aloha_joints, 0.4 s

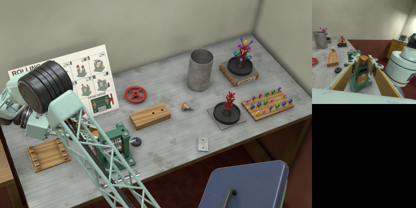R joints 70 49 95 -37 104 158, 46 -608 188, -81 52 -26, 54 84 0, 32. Torso joints 33. Base. Camera 411 469 1611, -34 -58 -74, -88 47 4
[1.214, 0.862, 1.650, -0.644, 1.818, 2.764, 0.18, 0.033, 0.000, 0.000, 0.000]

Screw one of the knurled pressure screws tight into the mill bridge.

[1.215, 0.861, 1.651, -0.644, 1.816, 2.764, 0.26, 0.033, 0.000, 0.000, 0.000]
